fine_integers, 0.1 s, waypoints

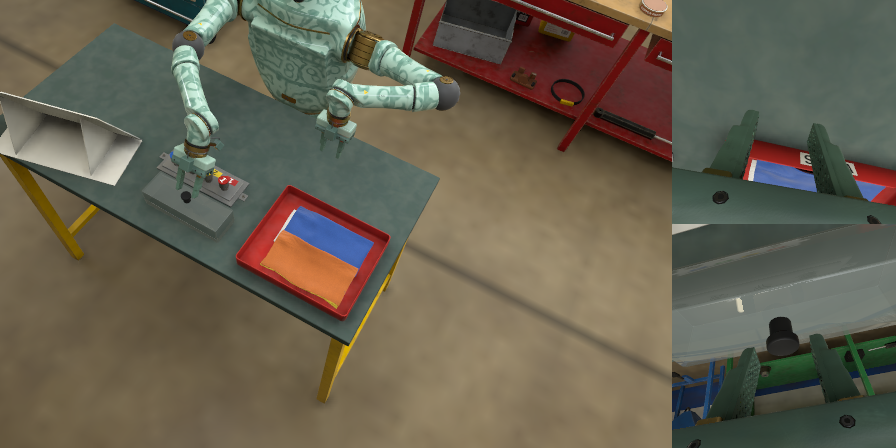R 728 -15 960, 51 -1 -86, 3 100 0, 45. L 398 282 978, 15 -1 -99, 0 100 -1, 44. Base. Camera 1377 665 2271, -49 -16 -85, -45 89 9
72763,-1469,96012,374,26053,-82,4493,39750,28151,97777,11,29893,-148,4419,0,0,0

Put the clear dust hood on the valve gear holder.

73613,-1545,94682,170,26081,-32,4493,39812,28082,97840,-150,29921,30,4419,-3,-96,-2
